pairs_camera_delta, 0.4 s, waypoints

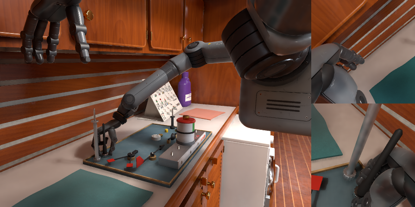R -204 194 881, 2 99 -11, -98 -1 -22, 22, tips 17 24 124, 25 63 125, 6 62 125, -13 40 67. L -182 -93 436, 0 98 20, 87 10 -49, 96, tips 17 13 122, 29 -106 123, 6 -107 125, -18 -107 121. Base. Camera 390, -1 -98 -20

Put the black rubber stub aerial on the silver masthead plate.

R: position x=+1 y=-2 z=+0 rotation rx=+0.4 ry=+0.0 rz=+0.1 grip=-19 thumb thumb_x=+2 thumb_y=+20 thumb_z=-5 index index_x=-1 index_y=-10 index_z=-2 middle middle_x=+0 middle_y=-7 middle_z=-3 ring ring_x=+0 ring_y=+0 ring_z=-4 | L: position x=+1 y=+0 z=+1 rotation rx=-0.3 ry=+0.0 rz=-0.2 | base forward=+0 left=+0 turn_left=-0.1
